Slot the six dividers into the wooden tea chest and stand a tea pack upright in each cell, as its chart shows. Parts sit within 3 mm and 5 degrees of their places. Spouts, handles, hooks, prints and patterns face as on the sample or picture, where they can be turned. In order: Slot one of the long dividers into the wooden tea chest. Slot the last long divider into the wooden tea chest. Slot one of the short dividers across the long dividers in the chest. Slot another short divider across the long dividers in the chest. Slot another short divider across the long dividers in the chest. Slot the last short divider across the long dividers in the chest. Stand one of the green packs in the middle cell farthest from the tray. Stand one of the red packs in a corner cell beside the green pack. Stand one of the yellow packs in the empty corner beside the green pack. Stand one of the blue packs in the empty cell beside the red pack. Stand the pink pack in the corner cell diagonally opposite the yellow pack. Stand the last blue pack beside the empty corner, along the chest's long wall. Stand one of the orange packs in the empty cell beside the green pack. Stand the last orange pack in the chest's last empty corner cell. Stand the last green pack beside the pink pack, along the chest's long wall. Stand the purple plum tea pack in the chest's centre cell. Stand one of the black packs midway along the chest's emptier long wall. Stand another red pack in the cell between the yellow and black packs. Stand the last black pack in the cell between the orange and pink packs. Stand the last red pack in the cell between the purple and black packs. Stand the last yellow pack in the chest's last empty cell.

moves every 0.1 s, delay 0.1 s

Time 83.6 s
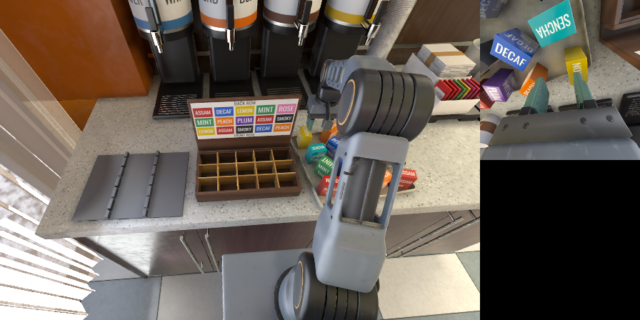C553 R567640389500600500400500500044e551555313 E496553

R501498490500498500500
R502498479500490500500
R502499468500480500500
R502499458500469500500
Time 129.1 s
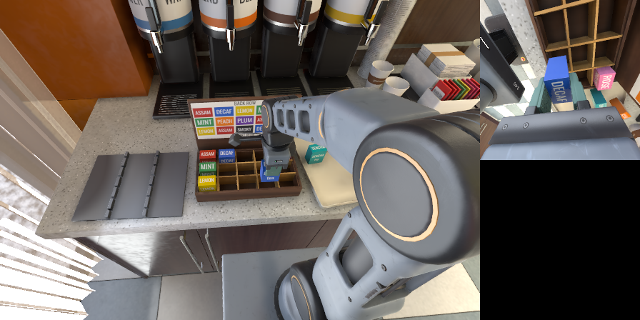C553 R523634341501600501494499600032e538537273 E496553

R501530500
R500528500
R500521500
R500514500500500500506
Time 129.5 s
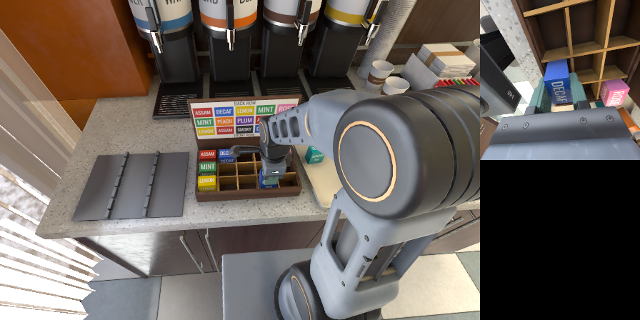C553 R523646341501600501494499600032e536538281 E496553

R500507500
hold
hold
hold
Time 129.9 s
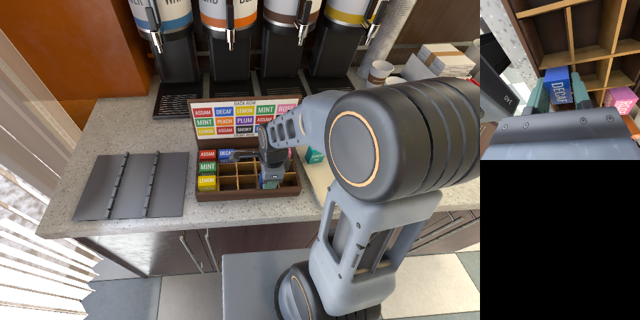C553 R523649341501600501494499600038e536538282 E496553

hold
R500493500
R501485501500500500505
R505477504500499500500
R511473509500497500500
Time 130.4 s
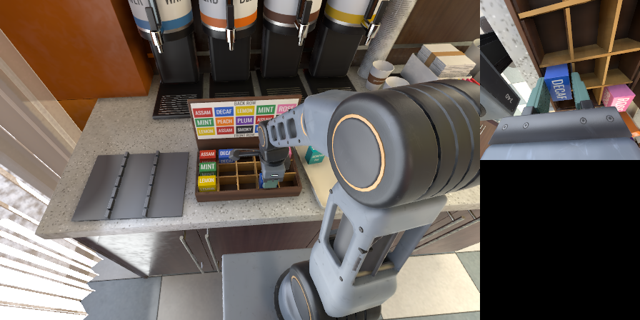C553 R523645341501600501494499600038e537538279 E496553

R524476519500492500500
R538483528500487500500
R549491534499483500500
R553497535499480500500
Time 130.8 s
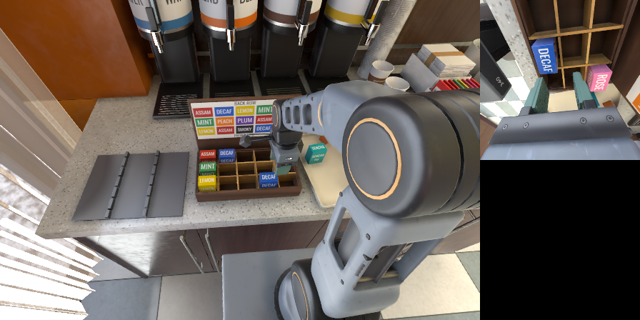C553 R535636350501600501481499598043e540538281 E496553

R555500536500478500500
R555500537500479500500
R554500539500479500500
R552501541500480499500
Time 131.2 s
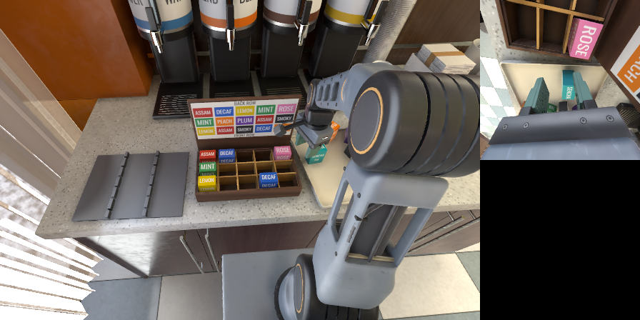C553 R557636365500600500453500588043e547543295 E496553

R548501544501485499500
R544501547501491500500
R536504548
R528508545
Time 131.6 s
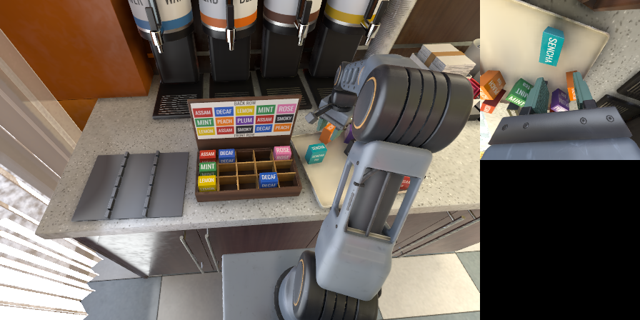C553 R577636383500600500437499578043e555553310 E496553

R516511532500500499500
R508511518
R502508507
hold
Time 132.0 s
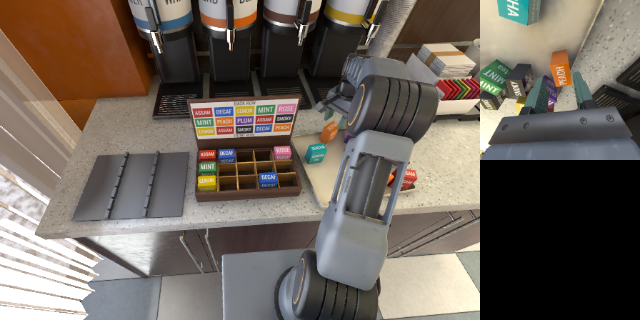C553 R583640394500600500437500578043e558561318 E496553

hold
hold
R500508501
R501516502
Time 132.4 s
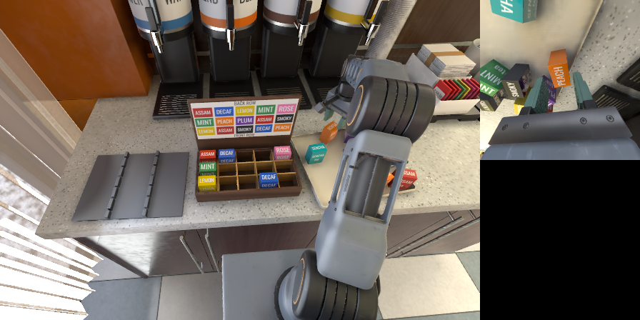C553 R583641394500600500437500578043e559562318 E496553

R502521501
R501520500500500500487
R500515500
R500508500
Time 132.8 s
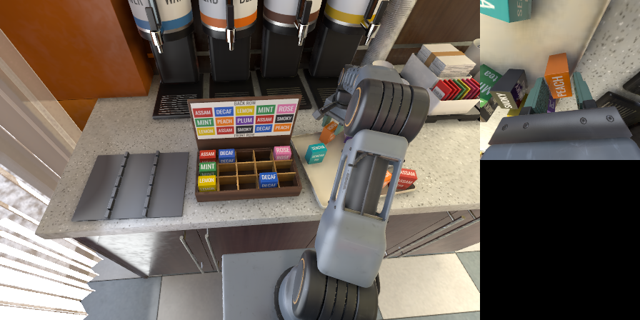C553 R583649395500600500437500578040e559564321 E496553

R500503500
hold
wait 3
R500494500
R500486500
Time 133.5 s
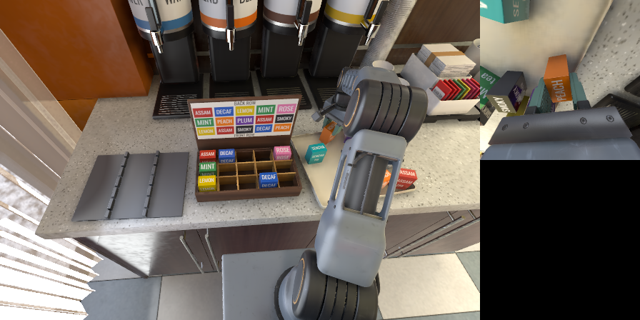C553 R584650395500600500437500578032e559564321 E496553

R500471500
R500460499
R500457498500499500500
R499462492500498500500
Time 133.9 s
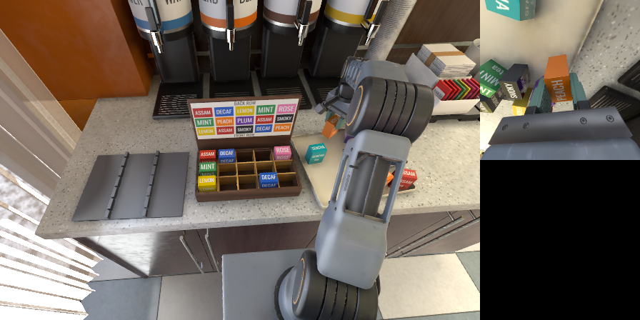C553 R584637394500600500437500577032e558560317 E496553

R496472478500493500500
R491479462500487500500
R481486451500475500500
R472493448500464500500
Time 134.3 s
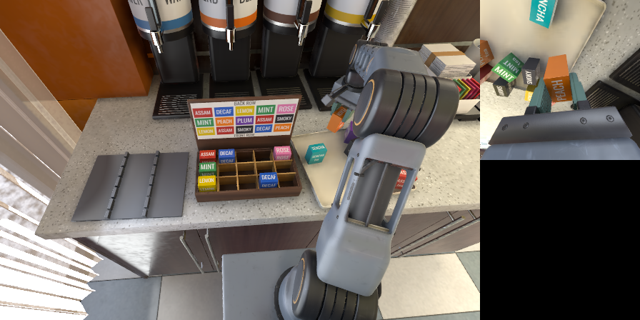C553 R579625381500600501423500563032e554549304 E496553

R461498450499457500500
R454500456499455500500
R448501462499455500500
R444501467499455500500
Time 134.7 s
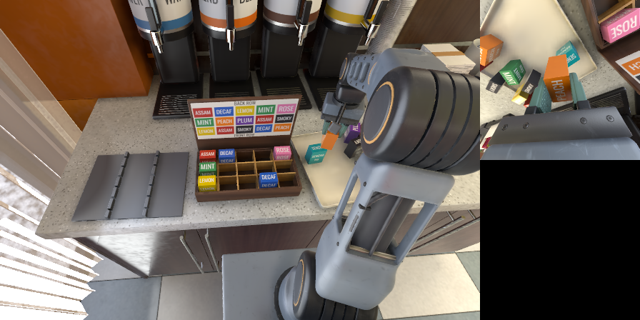C553 R561625362501600501400500506032e545539286 E496553

R442500472499456500500
R440500477499456501500
R438500481499457501500
R436501485500456501500
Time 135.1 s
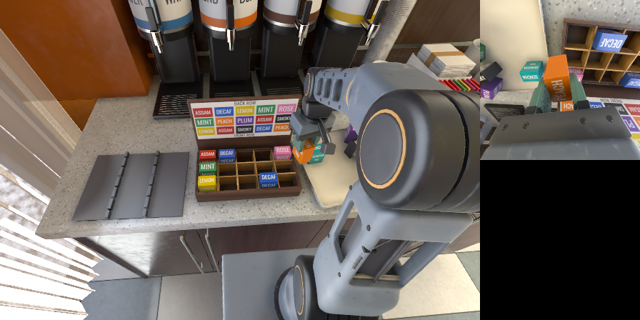C553 R540625353500600500412500453032e540537276 E496553

R435501489500455500500
R435500492499454500500
R436500496499453501500
R438501500500455501500
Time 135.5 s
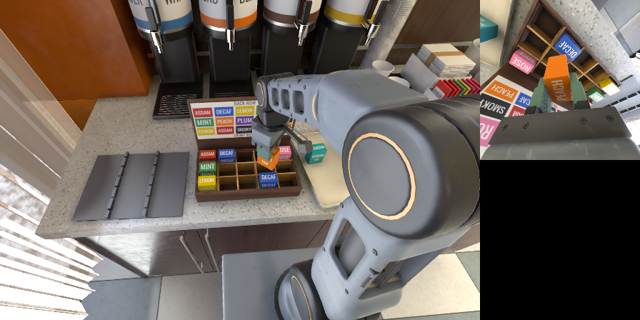C553 R514625348501600500457500410032e536537276 E496553

R444505505500463501500
R453509508500473501500
R470512508500484501500
R484513505
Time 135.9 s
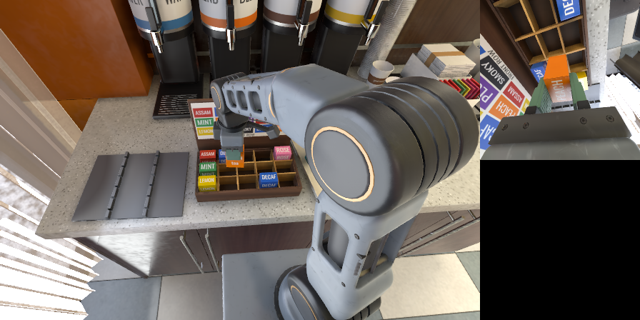C553 R493627350500600500503500400032e529539284 E496553

R494509502
R498504501500500500500
hold
hold
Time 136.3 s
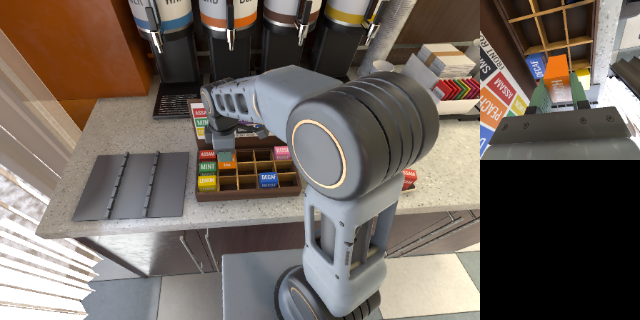C553 R491630351500600500506500400032e528540285 E496553

R500507501
R500515501500500501500
R500525500
R499530500
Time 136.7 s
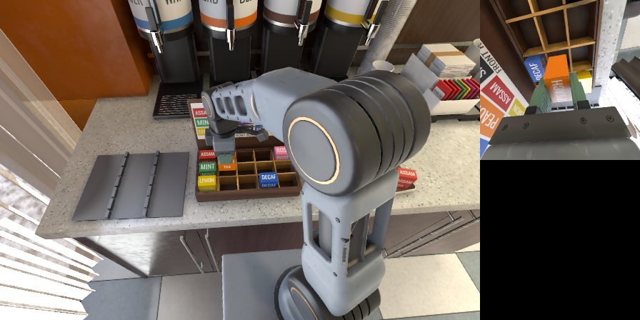C553 R491636351499600500506500400032e527541288 E496553

R499531500
R500528500
R501521500
R500514500500500500506
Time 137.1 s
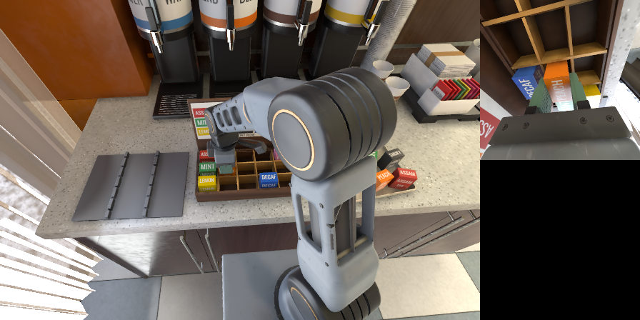C553 R491648351499600500506500400032e524544293 E496553

R500508500
hold
hold
hold
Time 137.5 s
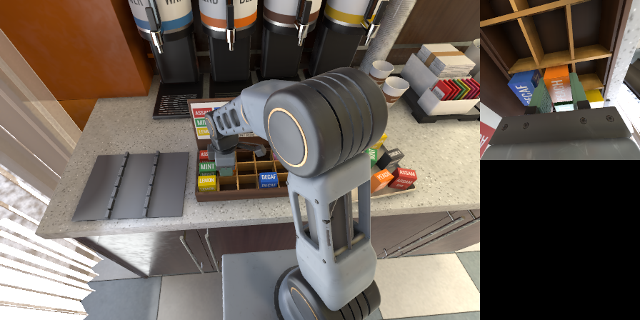C553 R491649351499600500506500400038e523545294 E496553

hold
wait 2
R500493500
R501486500500500500505
R505477500
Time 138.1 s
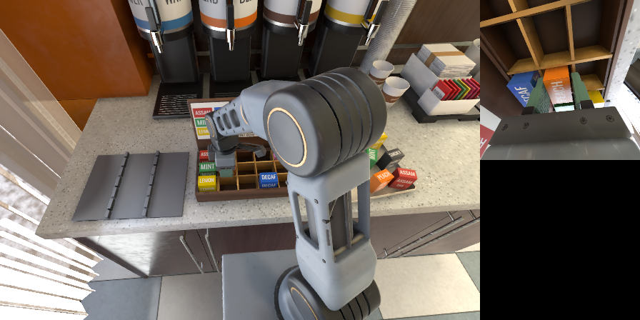C553 R491648351499600500506500400038e524544293 E496553

R512473499500499500500
R529476498500498500500
R545483497500498500500
R557491496500496500500
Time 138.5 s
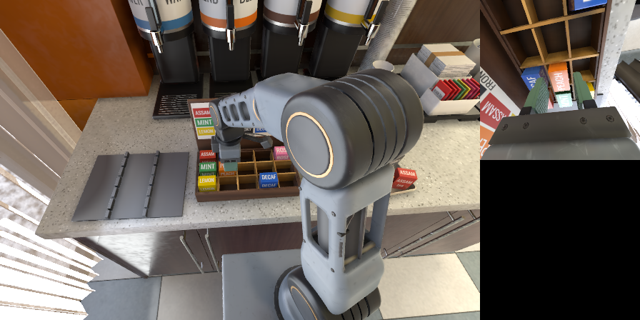C553 R499638351499600500508500400043e531540286 E496553

R562496495500495499500
R564499495500494499500
R564500496500493499500
R564500496500493499500
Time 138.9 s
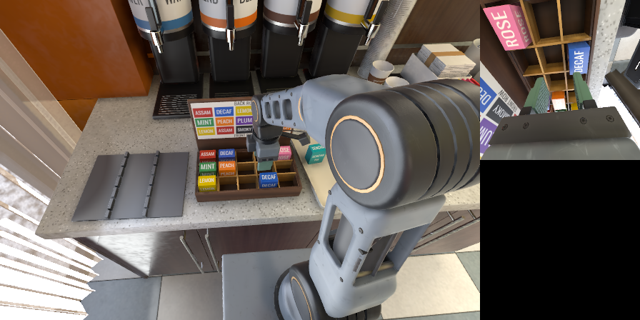C553 R527636349499600501516501401043e538538279 E496553

R565501495500493499500
R565501495500493499500
R565501496500493499500
R565500496500493499500
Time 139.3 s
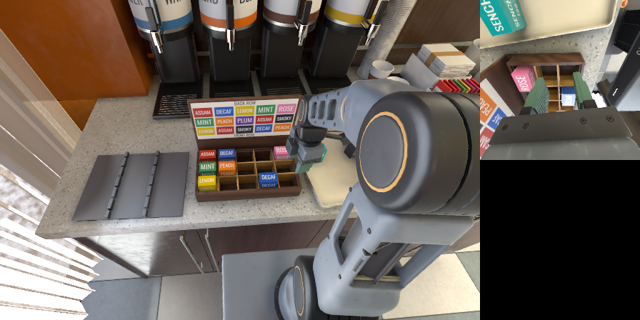C553 R551636347499600501525501403043e543537278 E496553

R564500496500494499500
R564500496500494499500
R565500496500493499500
R566501496500493499500
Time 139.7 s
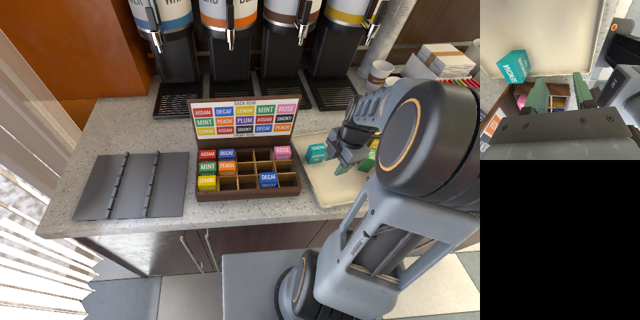C553 R580636345499600501535501406043e550538281 E496553

R565502496500494499500
R558504496500496499500
R550507497
R534509498
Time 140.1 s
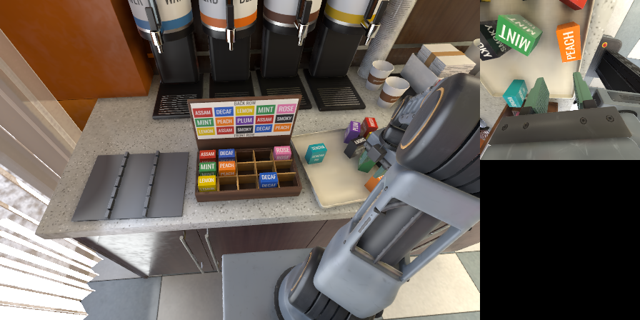C553 R604637343500600501540501409043e559542286 E496553

R519510499
R508507500
hold
R500501500500499500500
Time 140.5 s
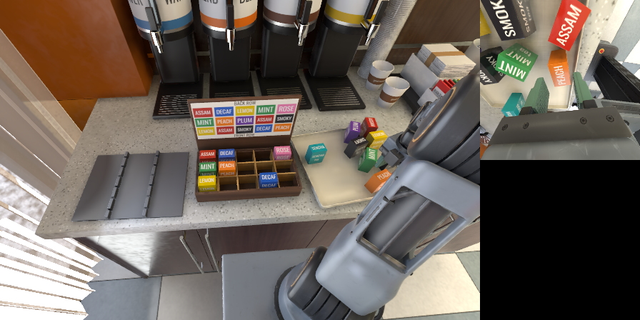C553 R609640343500600501540501409043e563543288 E496553

hold
hold
R499508500
R497516499499499500500
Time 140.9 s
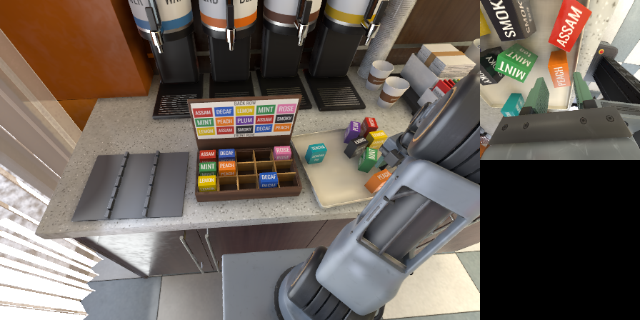C553 R609641343500600501541501409043e563544289 E496553

R497521499
R499520500500500500487
R500515500
R500508500
